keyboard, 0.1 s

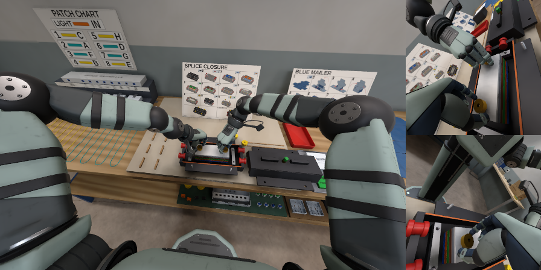R 97 485 340, 1 100 -1, -75 0 -66, 19, tips 13 17 104, 13 61 105, 5 36 62, -8 34 55. L -14 482 350, 0 100 0, -74 0 -67, 20, tips 13 -17 105, 13 -62 106, 5 -36 62, -8 -34 54. Base. Head 6 49. Camera 583, 0 75 66, 100 0 0

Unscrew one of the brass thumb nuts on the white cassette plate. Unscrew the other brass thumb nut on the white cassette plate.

R> e10 L> e10
